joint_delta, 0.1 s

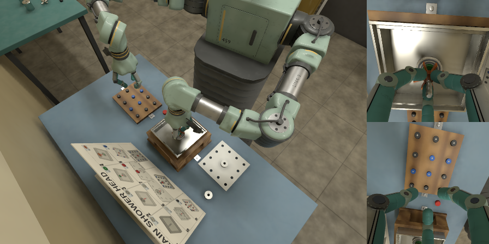R joints 104 63 -99 122 -118 109 58, 402 -308 171, 0 0 -100, -82 57 0, 35, tips 0 -26 147, 22 13 147, -22 12 147. L joints 83 7 -84 94 -137 118 65, 456 -46 110, 0 0 -100, 95 31 0, 14, tips 0 13 144, 13 -3 143, -16 -9 146. Torso joints 362. Base. Camera 744 160 818, -40 -26 -88, -52 85 -1

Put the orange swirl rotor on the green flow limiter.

R500500500500500500500501t500500500i500501500m500500500 L489500495499494490504486t500494497i490502495m514508492 B500500500
